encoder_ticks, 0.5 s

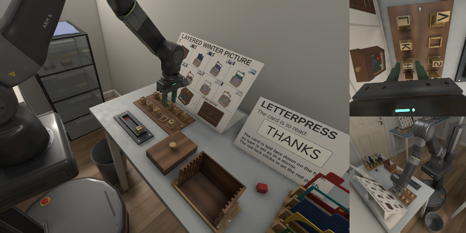R joints -8 53 84 0 42 91, 588 8 814, 0 0 -100, -99 -13 0, 41. Torso joints 459. Base. Camera 225 -503 1286, 46 59 -66, 82 -57 6
1957,2655,3005,2045,2530,3082,41,459,0,0,2048

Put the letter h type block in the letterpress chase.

1956,2650,3006,2042,2533,3085,1,459,0,0,2048
